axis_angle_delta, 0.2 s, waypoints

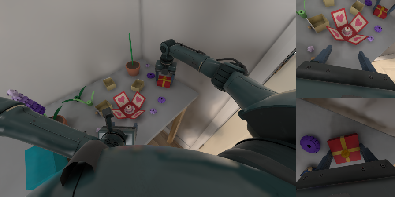R 580 -334 780, 0 -1 -100, -60 -80 1, 78. L 348 -28 831, 66 -29 -69, -40 -92 -1, 80. Base. Camera 101 -29 1273, 60 -25 -77, -38 -92 0

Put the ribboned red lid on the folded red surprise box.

right position: -0.1 0.5 2.2; rotation: -0.13 0.31 -0.94 1.1; gripper: 7.5
left gripper: 7.7
base: 0.0 0.0 0.0
